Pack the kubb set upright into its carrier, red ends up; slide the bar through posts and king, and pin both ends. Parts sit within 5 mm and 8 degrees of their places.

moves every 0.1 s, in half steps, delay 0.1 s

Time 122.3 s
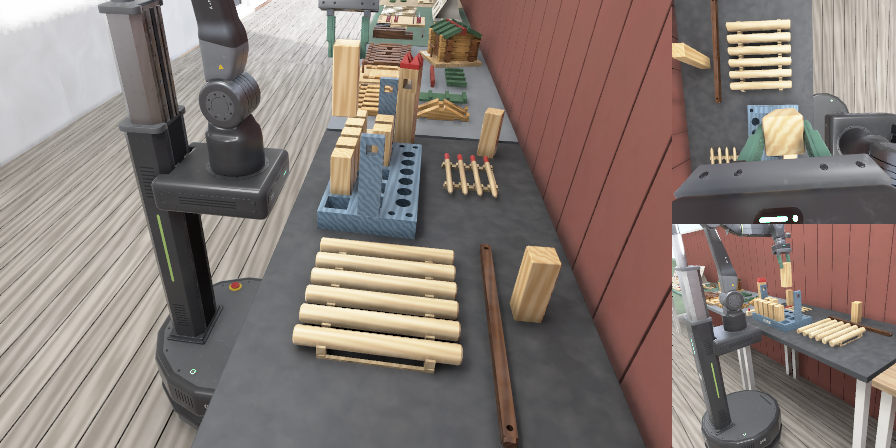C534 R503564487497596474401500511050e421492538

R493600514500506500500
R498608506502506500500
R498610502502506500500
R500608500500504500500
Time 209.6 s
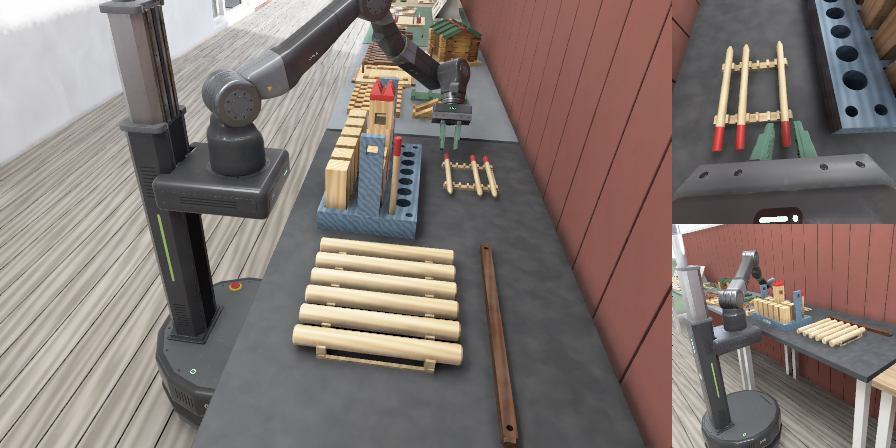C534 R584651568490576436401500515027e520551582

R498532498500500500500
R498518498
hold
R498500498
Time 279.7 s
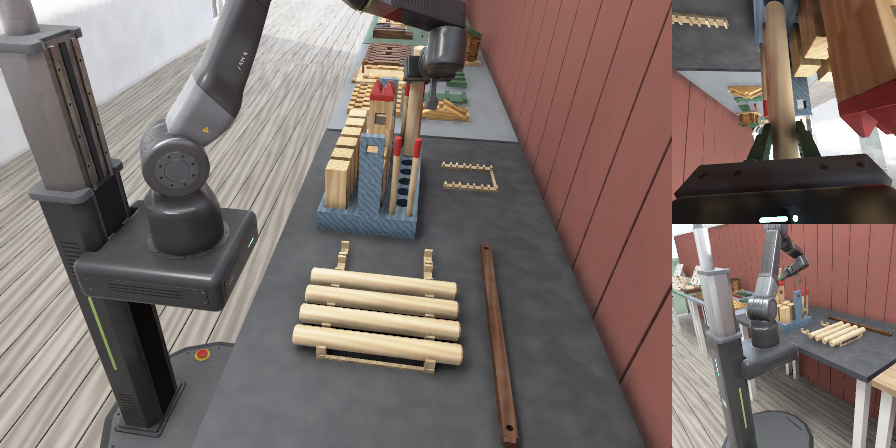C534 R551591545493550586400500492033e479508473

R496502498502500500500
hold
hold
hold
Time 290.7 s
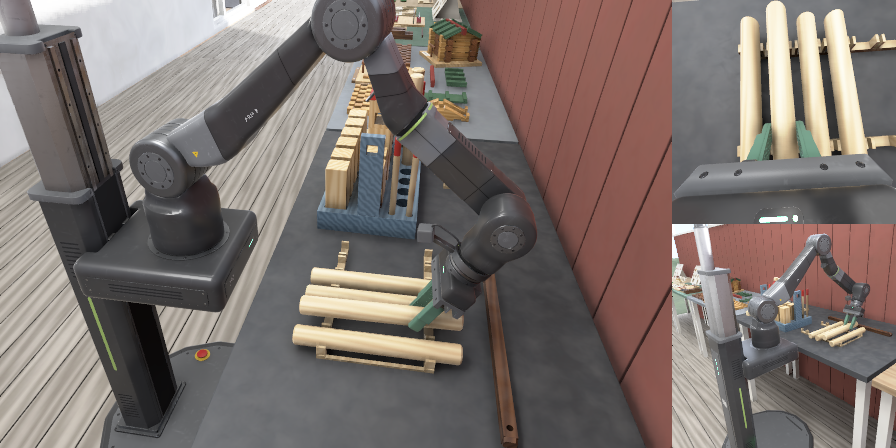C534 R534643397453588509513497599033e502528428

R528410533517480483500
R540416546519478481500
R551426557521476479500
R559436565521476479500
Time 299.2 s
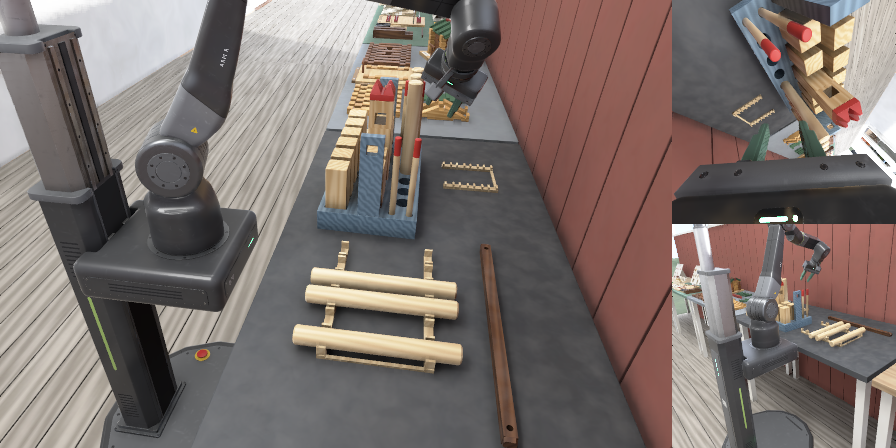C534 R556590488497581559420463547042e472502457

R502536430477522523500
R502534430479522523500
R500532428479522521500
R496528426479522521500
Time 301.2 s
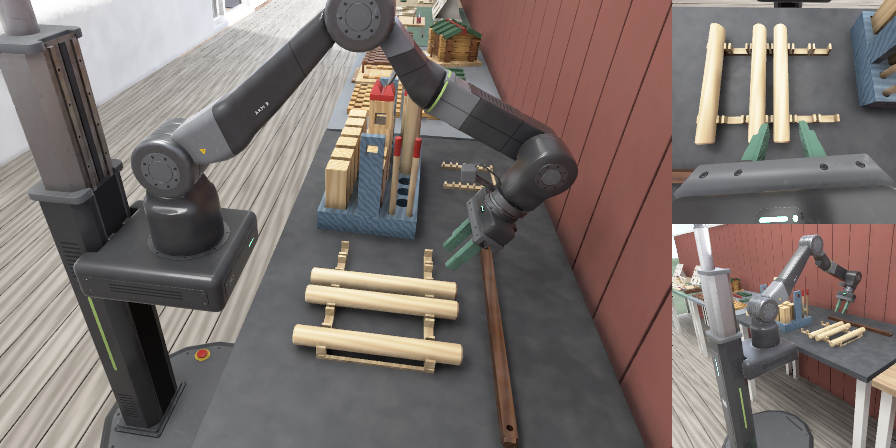C534 R552636420447584510513496599042e510535441

R496534498492506506500
R498518500
R498506500
hold
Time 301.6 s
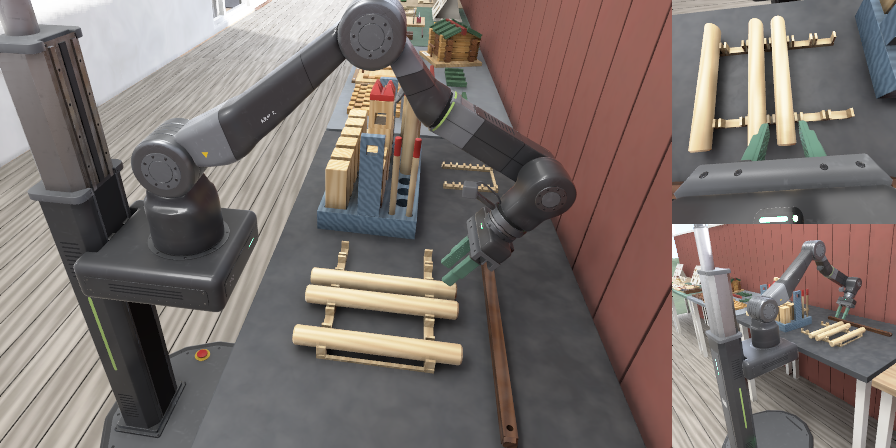C534 R552641420445583509515500599042e513538441

R498498500
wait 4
R498498502
hold
hold
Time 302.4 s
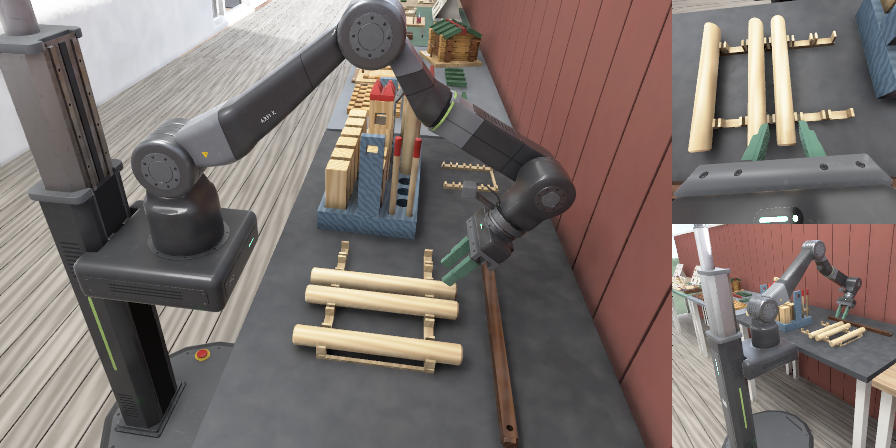C534 R552641420445583509515500599042e513538441

hold
R500506500
R500514500500502500500
R498526500
R498536500
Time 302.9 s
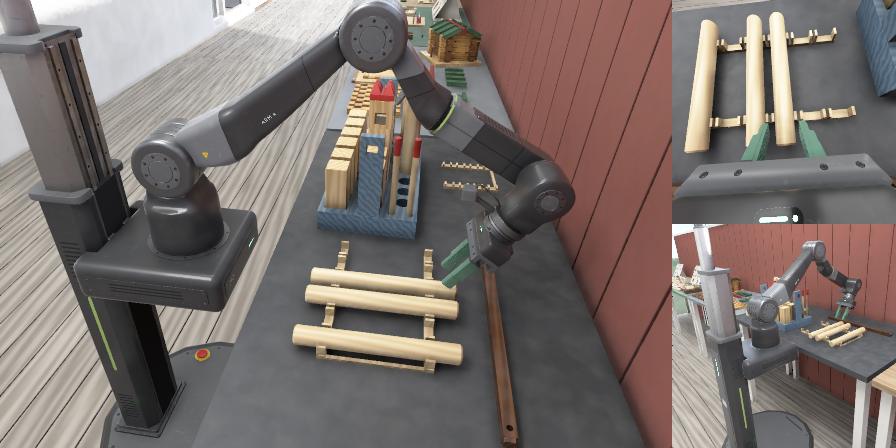C534 R552644420445583509516500599042e514540440

R498540502
R500538502
R498528500
R498518500
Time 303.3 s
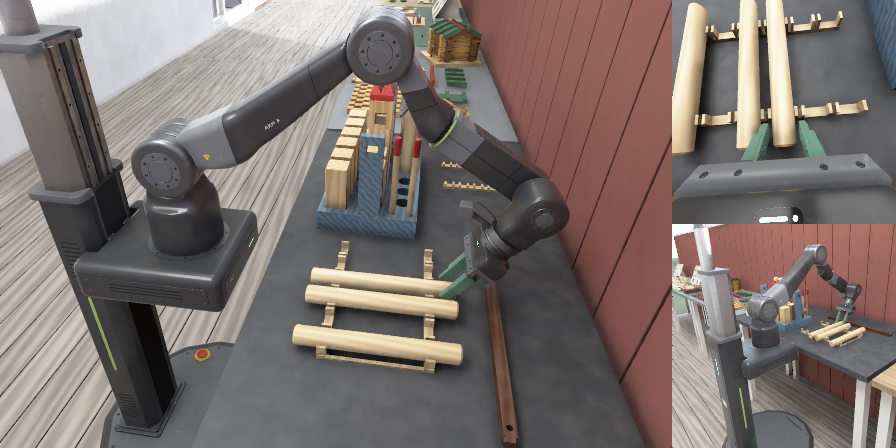C534 R552652420445583509516500599042e517545440

R498506500
hold
R498500500500500500460
R498500500500500500460
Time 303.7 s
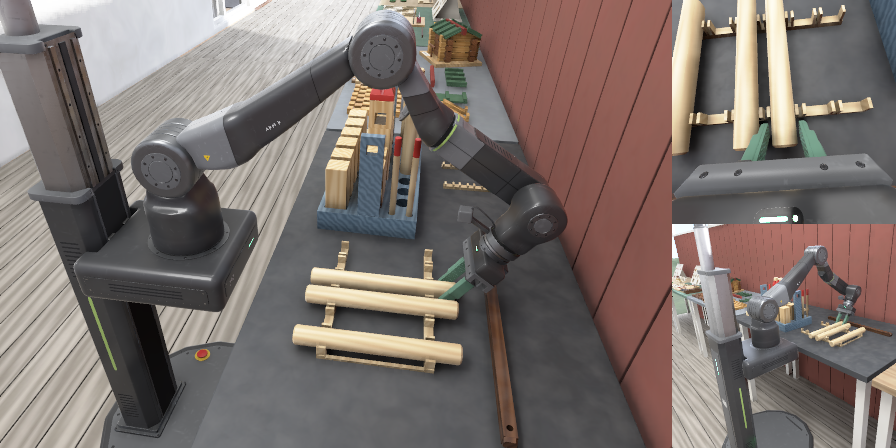C534 R552654420445583509516500599042e517546440

R498498500500500500460
R498498500500500500464
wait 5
R498488500
R498476500
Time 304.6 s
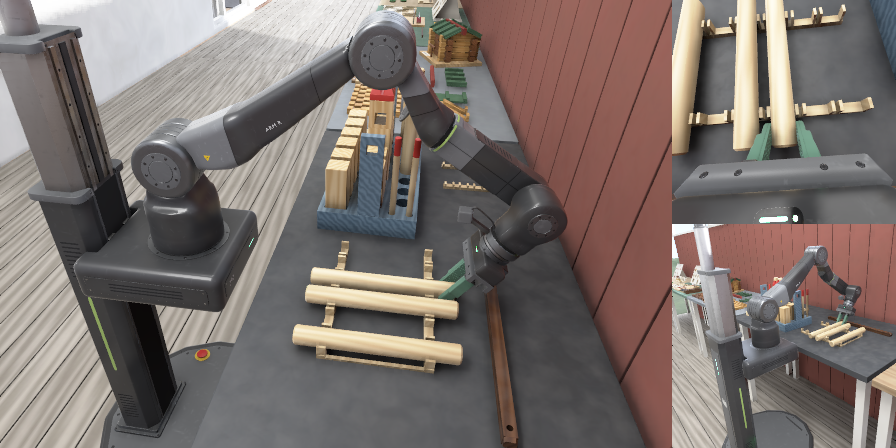C534 R552654420445583509516500599033e517545440

R498456500500498498500
R500440502502496494500
R502420502505492488500
R504404500509488480500
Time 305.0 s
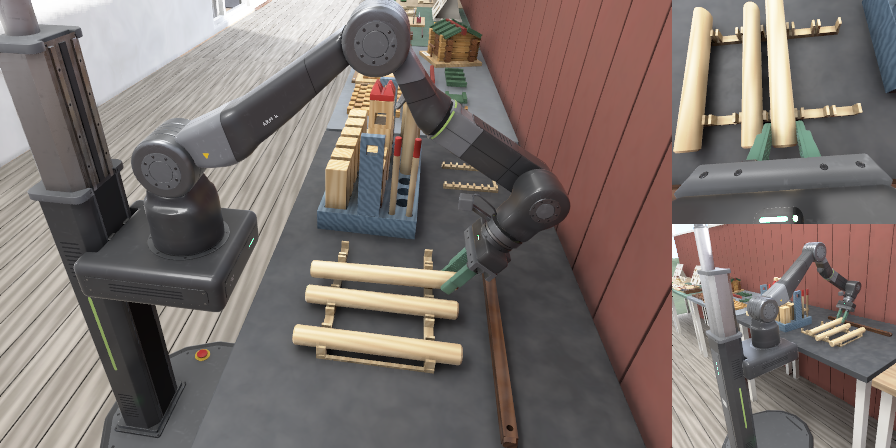C534 R552644420448585509514498599033e511536441

R504392500511486475500
R504390502511486473500
R506390506513484471500
R510390509512484469500
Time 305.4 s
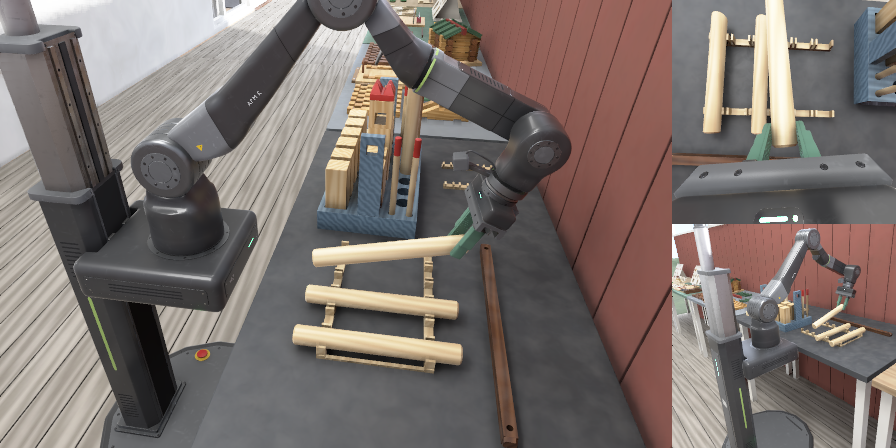C534 R554621421465593511502489599033e496519442

R515396521513484471500
R524406533511484471500
R535418550511484471500
R541426566512484469500
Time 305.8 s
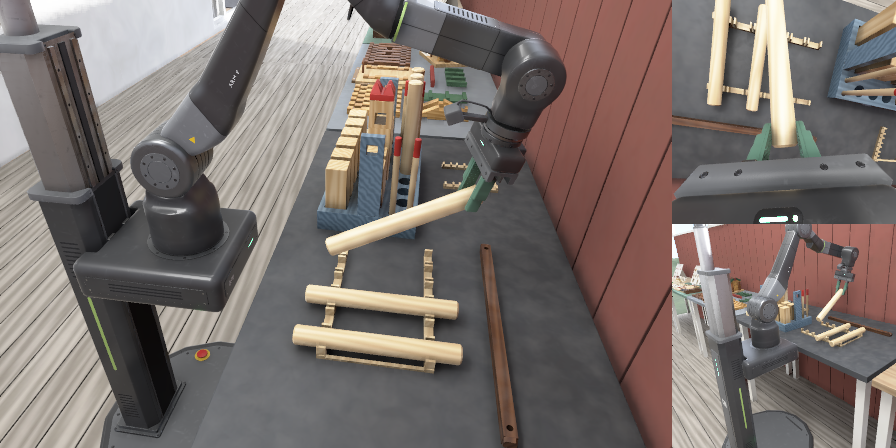C534 R559598428488598517484481597033e483509445

R548440578512484469500
R550452582512484467500
R555464587512482467500
R555472589512482469500
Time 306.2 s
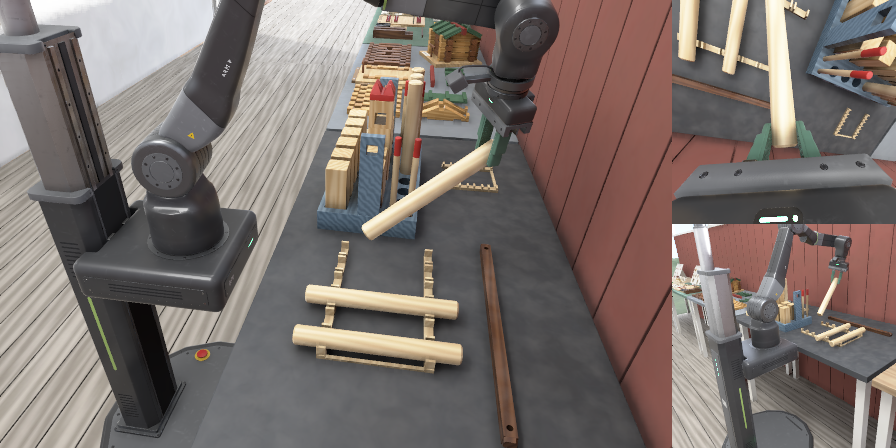C534 R569588443507597524470479593033e478505450

R553480593512484469500
R549484596512484467500
R535484600512482467500
R519484605512482469500
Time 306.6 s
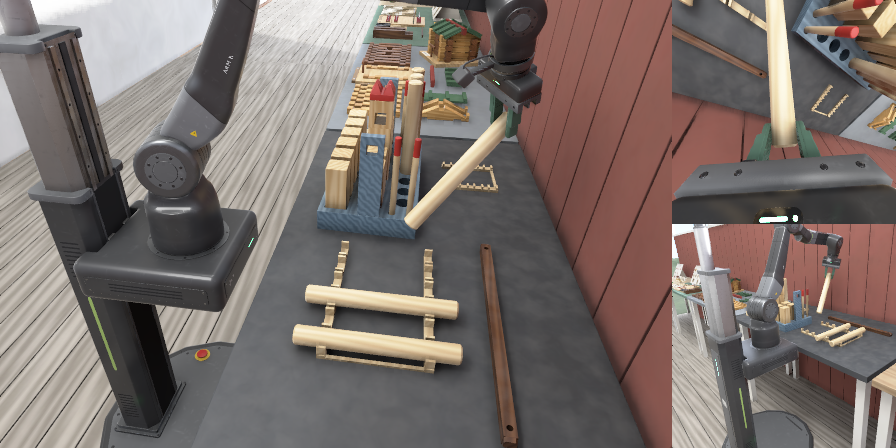C534 R581584463526590535453480586033e476504455

R493482606512484469500
R467482604512484467500
R443482595512484467500
R428482586512484469500
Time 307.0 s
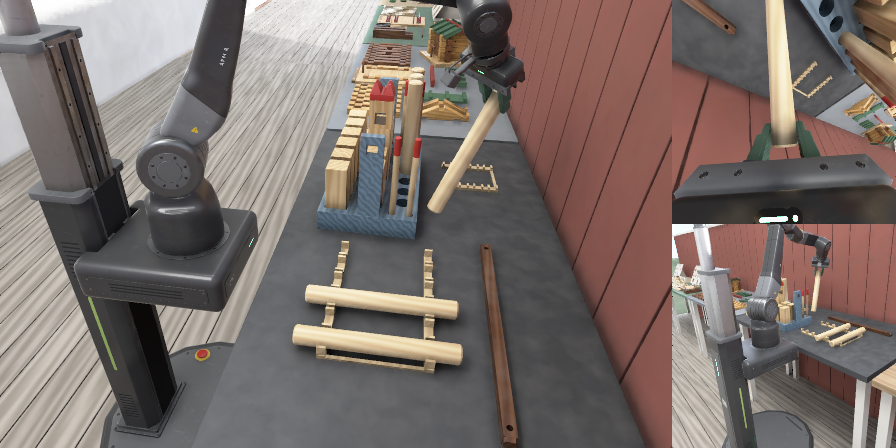C534 R578581486542578547438487578033e464499459

R422484580511484471500
R420484580511484473500
R420486580511484473500
R422488576509486476500
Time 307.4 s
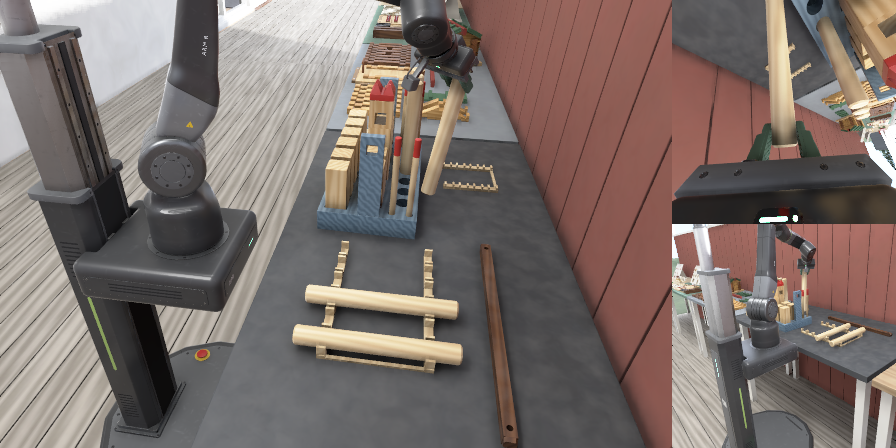C534 R560577506552561559427497568033e449494460

R431494564505490486500
R443500551
R462506534
R477510517
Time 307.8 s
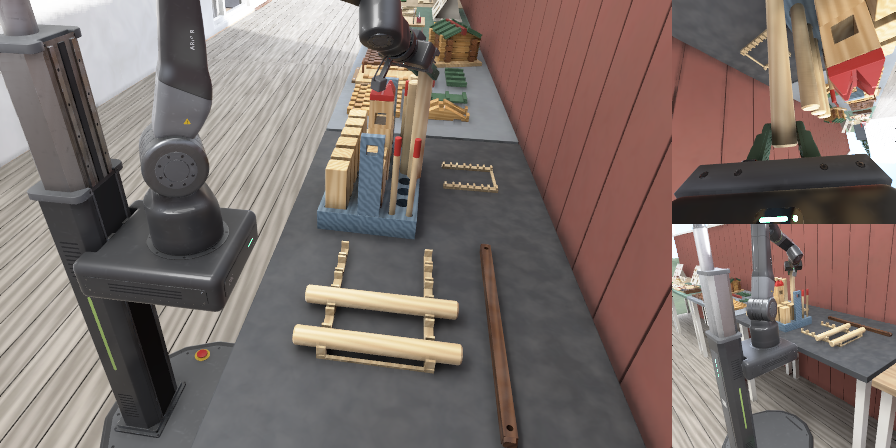C534 R549577517554556563424500565033e441492460

R490506507
hold
hold
hold
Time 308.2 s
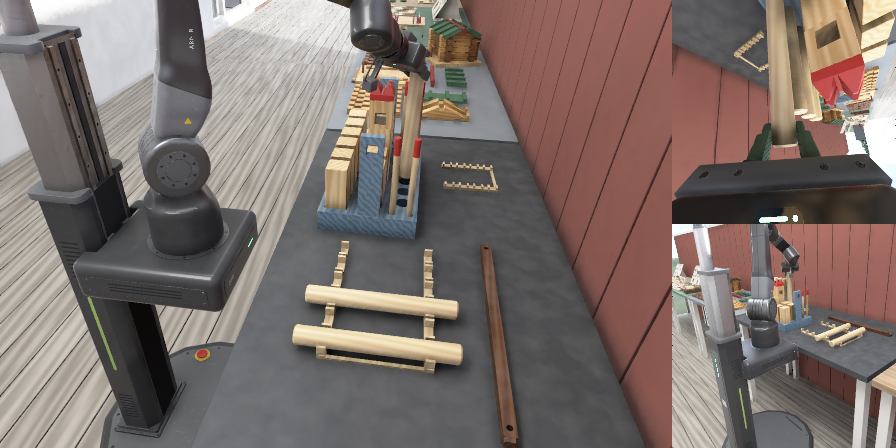C534 R547578519553557563424500565033e441492460

hold
hold
hold
R498498496500500498500
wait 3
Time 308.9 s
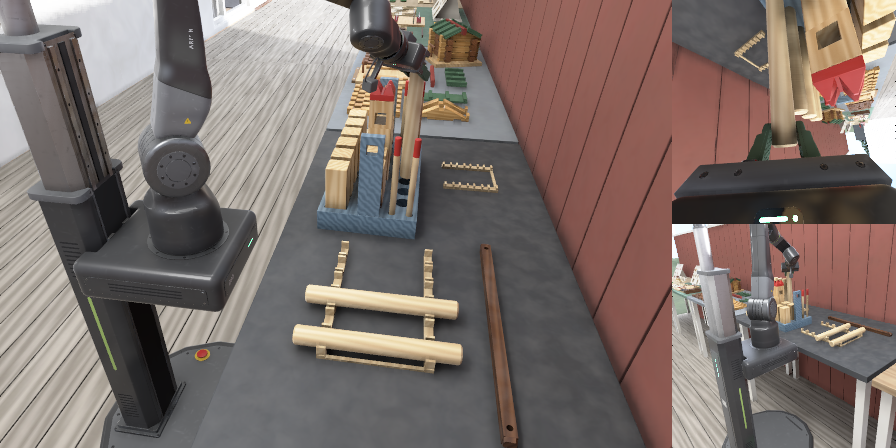C534 R547578518554556563424500565033e441492460

R500504498
R498510498502500500500
R498514498
R498514498
R498514498
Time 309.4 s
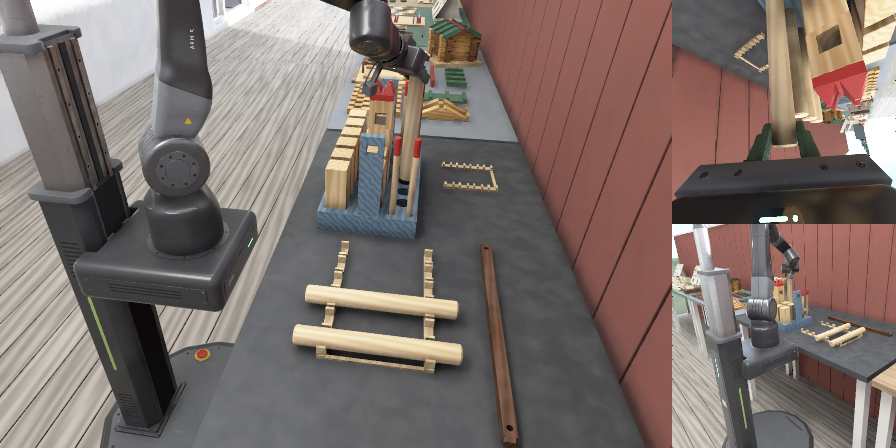C534 R547581518554556563424500565033e442492460

R498514498
R498518500
R498524500
R498530498
